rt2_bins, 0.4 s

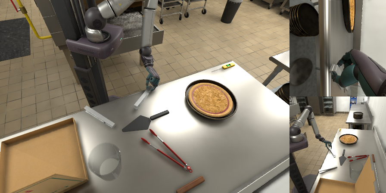R 418 -67 18, -12 -67 -73, 98 -17 0, 10, tips 15 30 124, 15 64 125, 6 45 63, -10 42 56, -22 42 51. Camera 594 -727 772, -19 60 -78, 94 34 3

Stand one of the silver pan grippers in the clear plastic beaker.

0 129 126 151 116 130 128 255 128 128 128 128 128 128 128 128 127 128 128 128 128 128 128
